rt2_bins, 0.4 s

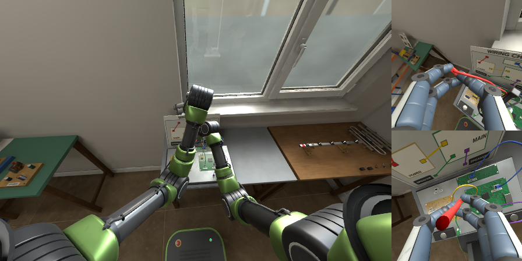R 630 -42 990, 31 -1 -95, -24 -97 -7, 0, tips 0 -6 143, 12 15 148, -12 -2 142. L 626 34 1247, 50 63 -59, 40 -78 -49, 0, tips 0 7 142, 12 -14 148, -12 4 141. Base. Camera 113 -8 1668, 67 -5 -74, -7 -100 0

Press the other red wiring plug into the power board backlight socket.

0 134 150 134 104 118 98 255 128 128 128 128 128 127 128 128 128 137 178 92 101 143 133 255 128 128 128 128 128 128 128 128 128 128 128 128
